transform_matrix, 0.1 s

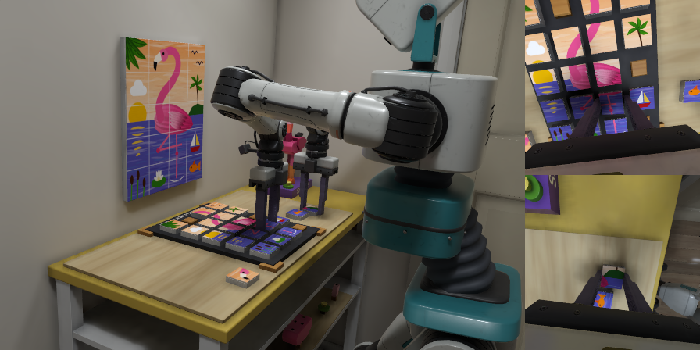R 390 -297 24, 0 -1 -100, -100 6 0, 49. L 418 -45 34, -1 0 -100, -1 -100 0, 55. Base. Camera -92 993 455, 44 -86 -24, -88 -47 6
right matrix: -0.063 -0.998 -0.002 0.390 -0.998 0.063 -0.006 -0.297 0.006 0.001 -1.000 0.024; gripper: 0.049
left matrix: 1.000 -0.007 -0.007 0.418 -0.007 -1.000 0.000 -0.045 -0.007 0.000 -1.000 0.034; gripper: 0.055
base: 0.000 0.000 0.000

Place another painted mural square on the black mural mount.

right matrix: -0.063 -0.998 -0.001 0.392 -0.998 0.063 -0.005 -0.297 0.005 0.001 -1.000 0.026; gripper: 0.046
left matrix: 1.000 -0.007 -0.005 0.419 -0.007 -1.000 0.000 -0.045 -0.005 0.000 -1.000 0.036; gripper: 0.063
